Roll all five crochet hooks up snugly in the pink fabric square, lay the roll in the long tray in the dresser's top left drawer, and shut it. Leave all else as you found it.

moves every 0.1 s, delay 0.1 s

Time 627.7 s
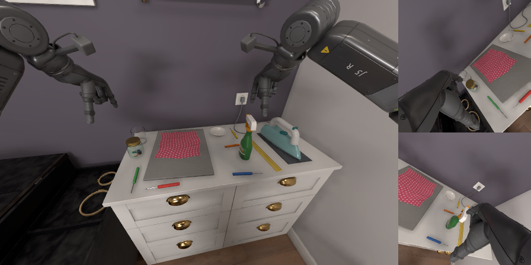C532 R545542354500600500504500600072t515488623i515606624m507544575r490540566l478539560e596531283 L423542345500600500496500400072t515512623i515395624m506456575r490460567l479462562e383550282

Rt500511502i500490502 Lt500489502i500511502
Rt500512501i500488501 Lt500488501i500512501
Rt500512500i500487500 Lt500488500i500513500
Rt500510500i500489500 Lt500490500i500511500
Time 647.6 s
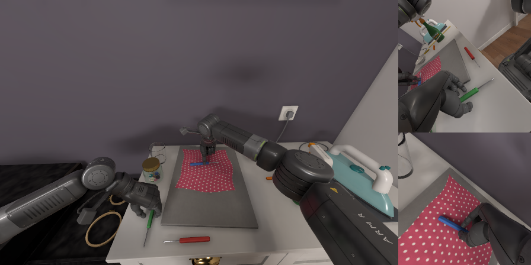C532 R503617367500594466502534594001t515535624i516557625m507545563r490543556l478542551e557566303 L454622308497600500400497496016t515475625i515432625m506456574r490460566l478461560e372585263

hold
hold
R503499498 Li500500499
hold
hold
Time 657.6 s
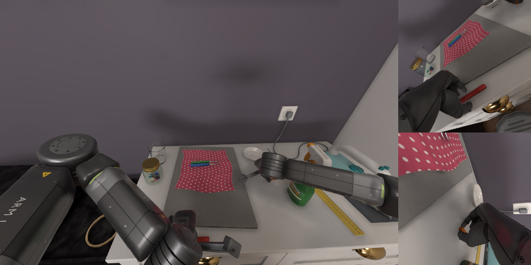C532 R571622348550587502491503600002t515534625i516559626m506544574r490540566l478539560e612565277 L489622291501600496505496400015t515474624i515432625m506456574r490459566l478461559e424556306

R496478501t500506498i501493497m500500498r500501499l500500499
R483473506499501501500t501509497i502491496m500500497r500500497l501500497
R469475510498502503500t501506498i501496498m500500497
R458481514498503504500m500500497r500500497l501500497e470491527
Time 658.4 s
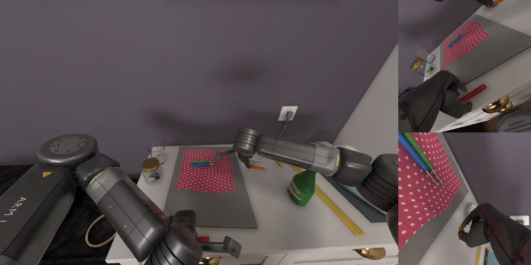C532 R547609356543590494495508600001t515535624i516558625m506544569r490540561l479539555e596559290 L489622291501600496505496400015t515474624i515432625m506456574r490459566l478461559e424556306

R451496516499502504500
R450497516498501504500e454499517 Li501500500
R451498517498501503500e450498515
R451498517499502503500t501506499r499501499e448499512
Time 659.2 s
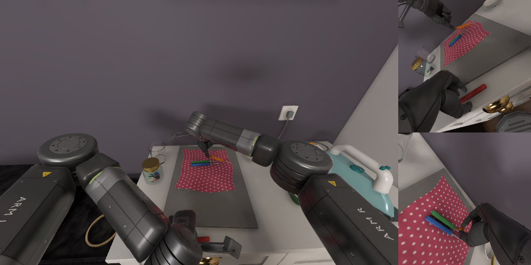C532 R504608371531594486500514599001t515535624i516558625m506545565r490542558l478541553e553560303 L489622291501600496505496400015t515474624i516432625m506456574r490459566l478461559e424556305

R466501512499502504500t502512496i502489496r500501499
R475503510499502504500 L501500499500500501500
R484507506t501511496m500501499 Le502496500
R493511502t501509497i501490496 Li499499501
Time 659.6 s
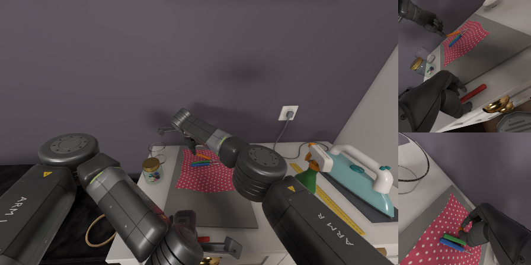C532 R490610376526595482502518598000t516536624i516557625m506545563r490543556l478542551e529560299 L490622291500600497505497400015t515474624i515432625m506456574r490459566l478461559e425556305

R498511499t501505499i501493498
R500510497t501503499i501496498m500499501
R499509496t500504499m500499502r500500501l501500501 L500500499i500499500
R500507496i500496499m500499502
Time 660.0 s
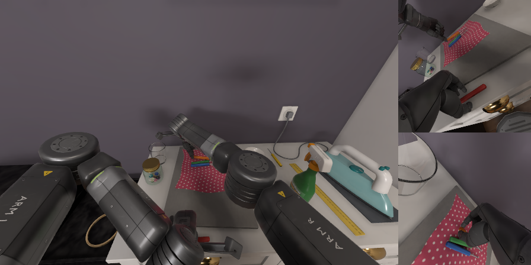C532 R488614376526595483502518598001t516535624i516558625m506545563r490543556l478542551e524563298 L490622291500600497505497400015t515474624i515432626m506456574r490459566l478461559e425555306

Rm500500502r500499502l500499501
Li500498500
hold
Ri501494498l501500501
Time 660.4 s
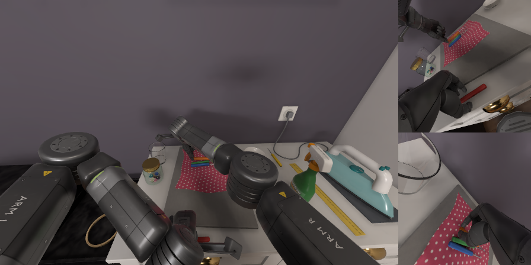C532 R488616375526595483502517598001t516535624i516558625m506544565r490542558l478541553e525564298 L490622291500600496505496400015t515474624i515432625m506456574r490459566l478461559e425555306

hold
hold
R502499499
hold
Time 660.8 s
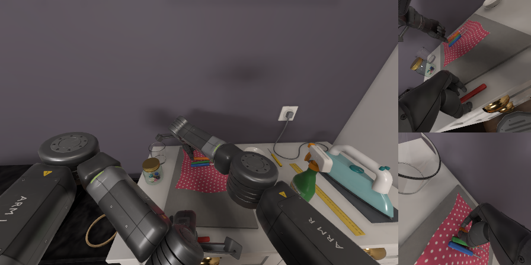C532 R488616375526595483502517598001t516535624i516558625m506545566r490542559l479541553e525564298 L490622291500600496505496400015t515474624i515432625m506456574r490459566l478461559e425555306

R502499498
hold
hold
R501499499
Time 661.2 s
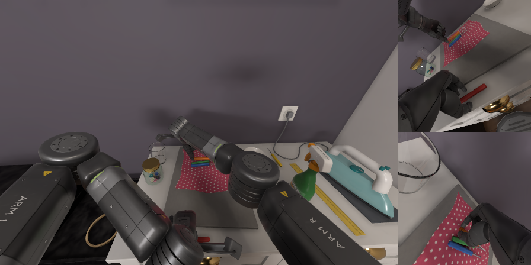C532 R488616375526595483502517598001t516535624i516558625m506545566r490542559l479541553e526564299 L490622291500600496505496400015t515474624i515432625m506456574r490459566l478461559e425555306

hold
Li499498500
hold
hold
Li499499501
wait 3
Rt500503499i500498499 Lt500496500i500507500
Rt499500500i500499500 Li501507500
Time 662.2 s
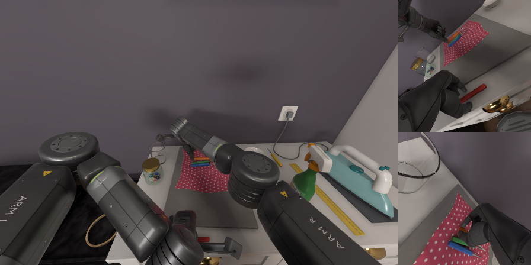C532 R488616375526595483502517598001t516535624i516558625m506545566r490542559l479541553e526564299 L490622291500600496505496400015t515474624i515432626m506456574r490459566l478461559e425555306

Rt500499500i500501500 Lt500496500i501508499
Rt500498500i500501500 Lt500496500i501509499
Rt501498500i500502500
Rt500497500i499503500 Lt500496500i501505500
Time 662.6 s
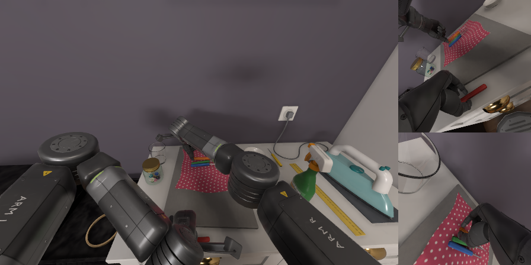C532 R488617375526595483502517598004t515533624i516559625m506545566r490542559l479541553e526564298 L489622291500600497505497400007t515470624i516440626m506456574r490459566l478461559e425555305

Rt500493500i499508500m500499503r500500502l500500502 Lt500496500i501505500
Rm500498504r500499505l500498503 Lt500499500i500503499
Rm500500503l501498503 Lt500495498i501507497m500500499r500500498l501500499
Ri500502500m500500502r500499504l501498503 Lt501490496i502512495m500500497r500500497l501499497
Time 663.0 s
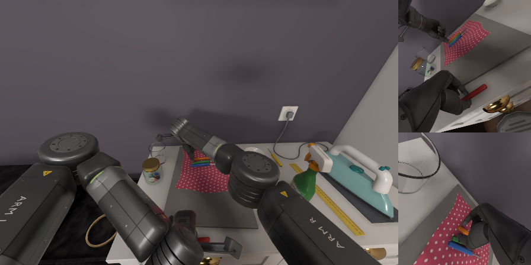C532 R488616375526595483502517598012t515527624i515566625m506543568r490541561l479540555e526564299 L489622291500600496505496400003t515468625i516443626m506456574r490459566l478461559e425555306

Ri500501500m500500502l500500502 Lt501488496i502512495r500500497
Rm500500502r500500502 Lt501488497i502512496m500500497r500500497l501500497
Rm500500502l500500501 Lm500500497r500500497l500500498
Rm500500502l500500501 Lm500500497r500500497l500500498
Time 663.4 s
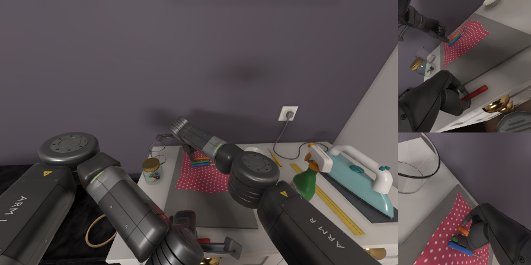C532 R488616375526595483502517598015t515526624i515568625m506543571r490540565l479539558e526564298 L489622291500600496505496400001t515467624i516445625m506456571r490459563l479460556e425555305

Rm500500502 Lt502488496m500500497r500500497l500499498
Rm500500502
R501493499 Lm500500497r500499497l500499498
R501481498
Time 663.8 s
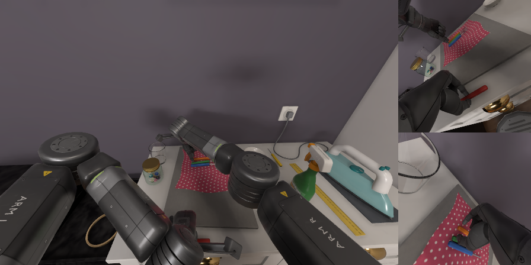C532 R488616375526595483502517598015t515526624i515568625m507543573r490540566l479539559e526564299 L489622291500600496505496400001t515467624i516445625m507456567r490459559l479460553e425555306

R502469498 L501493499m500500497l500499498
R504459498 L501482500m500500497r499499498
R508452498500498500500 L503474509
R513448497501494500500e520472504 L505472523499501500500
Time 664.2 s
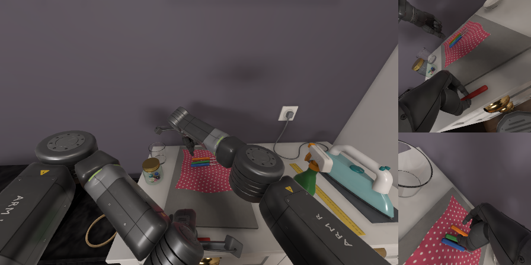C532 R489605375526595483502517598015t515526624i515568625m507543574r490540566l479539559e527558299 L489619291500600496505496400001t515466624i516445625m507456564r490458557l478459551e424553305

R519448497502489500500e534472506 L508474538497501500500
R525450496503485499500e542475506 L510481547497501500500
R530455496503483499500e547478502 L510488551498502500500
R535458495503481499500 L510491553498502500500
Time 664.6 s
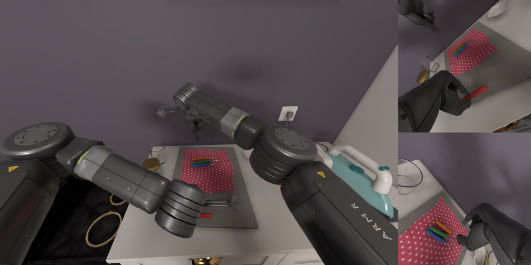C532 R496583375529595490487514598015t515526624i515568625m507543574r490540566l479539559e541547301 L492609306500600493504493400001t515466624i516445625m507456563r490458556l478459551e418547303

R540462494503481499500 L510493553
R544468494503481499500 L511496553499501499500e507503503
R547473494504482500500 L511498553499501499500e512503504
R550478494504482500500 L510499553499501500500e515505505
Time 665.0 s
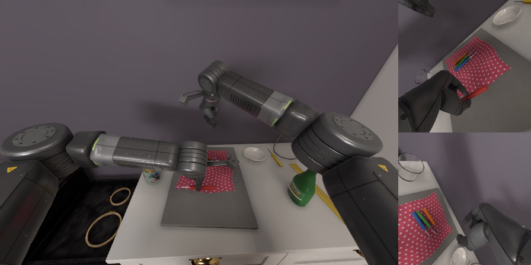C532 R512567373532595503461510591015t515526624i515568625m507543574r490540566l479539559e563541300 L496606329500599490502490401001t515466624i516445625m507456563r490458556l478459551e418547303

R552482494503481499500 L510501553499501500500e520507506
R553489494503481499500 L510503552499501500500
R554494494503482499500 L510504553499501500500
R554499494503482499500e540512482 L510506552498501500500
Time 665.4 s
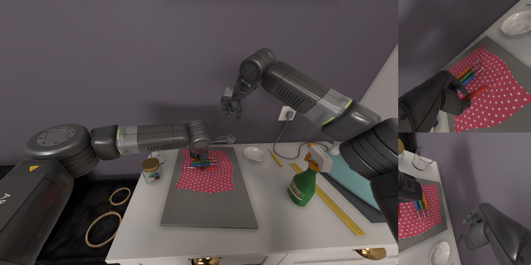C532 R534560372529594518437505577015t515526624i515568625m507543574r490540566l479539559e585543294 L500606353500599487500487401001t515466624i516445625m507456563r490458556l478459551e426550305

R554503495503481498500e537513480 L510509550498501500500
R552507495504482499500e534515479 L509513544499501500500
R550513494504482499500 L506517533499501500500
R548517494503482499500 L503518517
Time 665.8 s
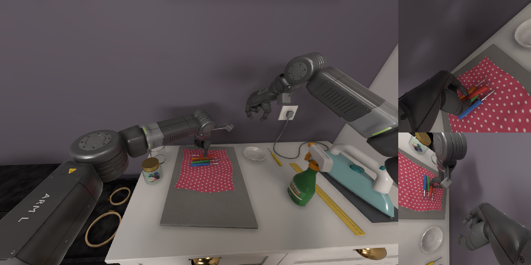C532 R554560370525592529420503560015t515526624i515568625m507543574r490540566l479539559e602548284 L504609372499599483499483401001t515466624i516445625m507456563r490458556l478459551e442555307

R546523495503481498500 L501516504
R544528495504481498500 L499508500
R542533495504481498500
R538538496503481499500
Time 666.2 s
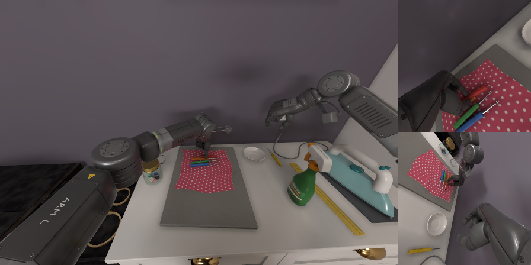C532 R577571369516590541406502533015t515526624i515568625m507543574r490540566l479539559e612558276 L505616379499598482498482402001t515466624i516445625m507456563r490458556l478459551e448560307

R533543497503482499500
R527547497504482498500e503518496
R521549497503485498500
R515550498502491499500
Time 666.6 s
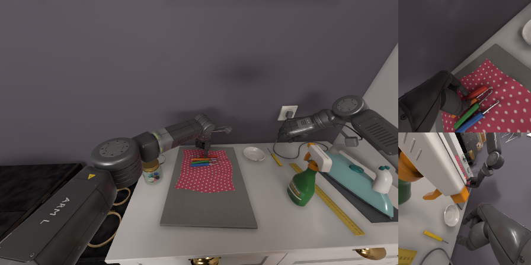C532 R592590368505587548400502506015t515526624i515568625m507543574r490540566l479539559e615566273 L505616379499598482498482402001t514466624i516445625m507456563r490458556l478459551e448560307

R509547499501495500500
R504537499
R500522499500500499500 Lt503489497m500499500r500499500
R499509499
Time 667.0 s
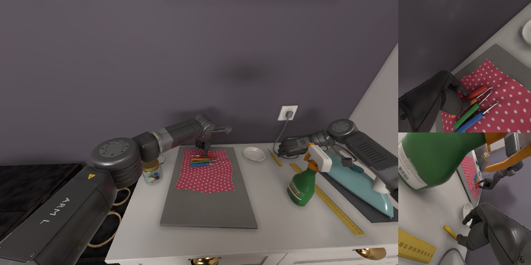C532 R597610368501587550400502497015t515526624i515568625m507543574r490540566l479539559e614575272 L505616379499598482498482402001t514466624i516445625m507456563r490458556l478459551e448560307

hold
hold
hold
hold
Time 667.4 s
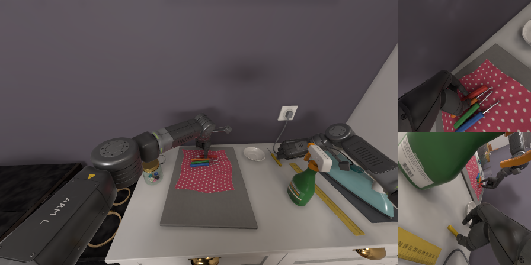C532 R597612368501587550400503497015t515526624i515568625m507543574r490540566l479539559e615576272 L505616379499598482498482402002t515466624i516445625m507455563r490457556l478459551e448560307

R498498499
R497498499
R497498499
hold
hold
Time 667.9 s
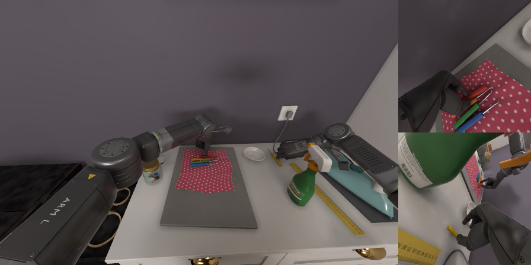C532 R596612368502587550400503497015t515526624i515568625m507543574r490540566l479539559e615576272 L505616379499598482498482402002t515466624i516445625m507455563r490457556l478459551e448560307

R500508498501499500500 Lt503490497i502510496
R501517498501498500500 Lt501496499i501504499
R501518498500498500500 Lt500501500i500499500
R500513499 Lt500501500
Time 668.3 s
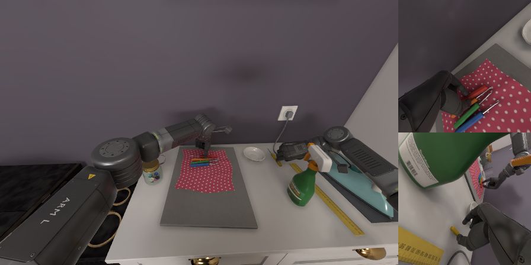C532 R597616367501586550400503496015t515526624i515568625m507543574r490540566l479539559e614578271 L505616379499598482498482402002t515467624i517445626m507455563r490457556l478459551e448560307

R499511498e499502501 Lt500502500i499499500
R499508499 L499497498t500502500i499498500
R500504499 L499487498t500504500i499495500
L497476498501501499500t500509500i499488499m500499503r500502504l501502503
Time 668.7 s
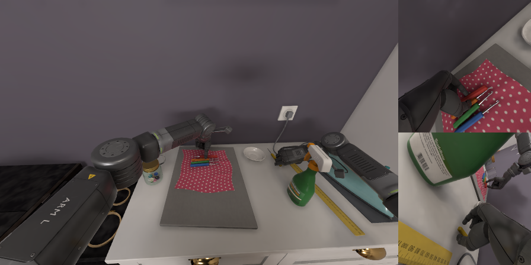C532 R597622367500586550400503495015t515526624i515568625m507543574r490540566l479539559e614579271 L505616379499598482498482402006t514470624i516443626m507455563r490457556l478459551e448560307

L490471494501506499500t500506500m500501507r500501504l500502505
L482473490501511499500t501502500i500493500m500501504r500501507l500501504e468485499
L475477486502515498500m499501506r500501505l500500502
L471481483502518498500m499501505r500501505l501500502
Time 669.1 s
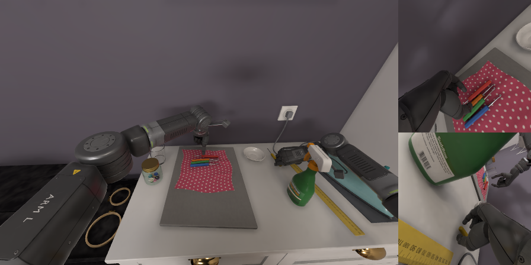C532 R597622367500586550400503495015t515526624i515568625m507543574r490540566l479539559e614579271 L502607377499599483492483402018t514476624i515432625m507455568r490459560l478460555e439554307

L467484481502519498500m500501504r500500502
L463483479502519498500m500500502r500500502l500500502
L459483476502519498500m500500502l500500502
L456484475502519498500e449499480
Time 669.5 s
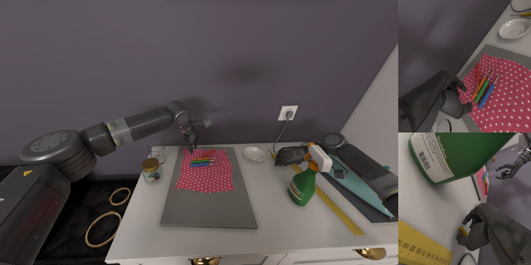C532 R597622367500586550400503495015t515526624i515568625m507543574r490540566l479539559e614579271 L488599369497599488463488408017t515475624i515431625m506457573r490460566l479461557e417553303

L454485474501519498500
L452485473501520498500l501500501
L452487473501520499500
L453488474502519499500
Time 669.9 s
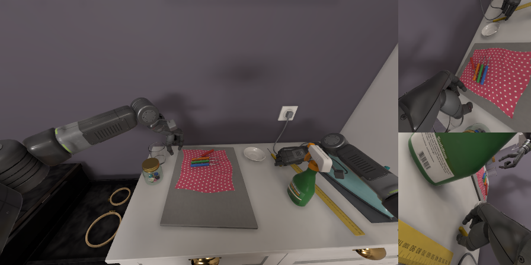C532 R597622367500586550400503495015t515526624i515568625m507543574r490540566l479539559e614579272 L468592359497600492438492422017t515475624i515431625m506457574r490460566l479461559e395553293

R499499499 L455488475501519498500
L456489476501519498500e472505473
L460490478501519498500e477502475
L463490479501519498500
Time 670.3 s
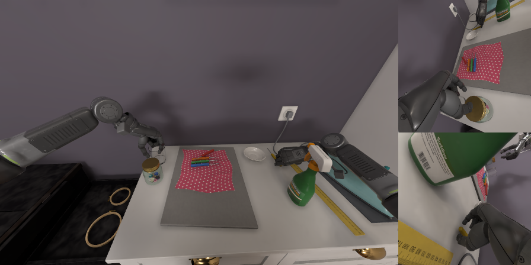C532 R597622367500586550400503495015t515526624i515568625m507543574r490540566l479539559e614579272 L449588348498600496418496442017t515475624i515431625m506457574r490460566l479461559e380556281

Ri500501500 L467492481502519498500
L473494485502518499500
L479495488501515499500
L485496491500510499500
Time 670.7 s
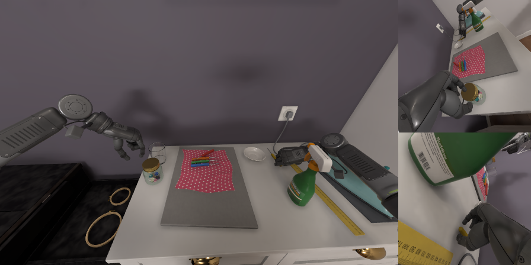C532 R598622367500586550400503495015t515526624i515568625m507543574r490540566l479539559e614579272 L435584341500600500406500467017t515475624i515431625m506457574r490460566l479461559e374558272

L492497495500505500500
hold
hold
hold
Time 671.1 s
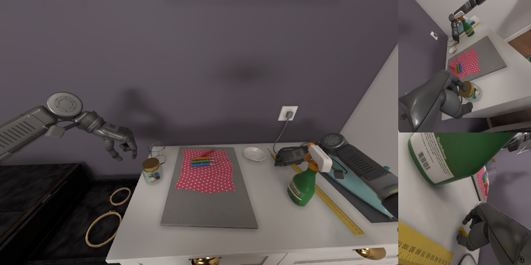C532 R598622367500586550400503495015t515526624i515568625m507543574r490540566l479539559e614579272 L431583338500600501403501476017t515475624i515431625m506457574r490460566l479461559e373558271

hold
hold
hold
R501500499
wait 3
Rt500504500i500495500
hold
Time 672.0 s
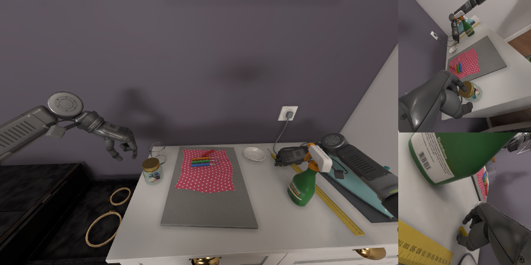C532 R598622367500586550400503495016t515526624i515569625m507543574r490540566l479539559e614579272 L431583339500600500403500476017t515475624i515431625m506457574r490460566l479461559e373558271

Rt499504500i500495500
Rt500504500i501494500
Ri501494500
Rt500503500i501493499
